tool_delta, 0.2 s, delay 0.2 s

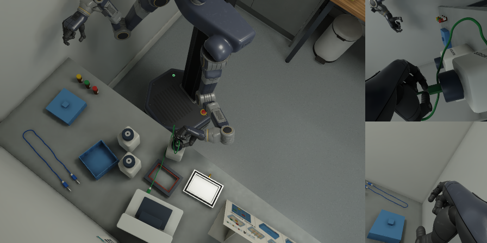R -363 1319 835, -17 86 -49, -61 -48 -63, 36, tips 15 12 112, 15 82 113, 6 43 74, -10 40 66, -21 39 59. L 111 1454 419, -76 33 -56, 63 16 -76, 0, tips 15 -36 106, 20 -53 107, 7 -44 64, -10 -41 57, -22 -41 51. Base. Camera 1652, 9 94 34, 100 -10 0

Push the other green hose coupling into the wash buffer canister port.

R500501501 L501499504498502508500t504490495i501509495m500500499r500499499l501501500 B500500500
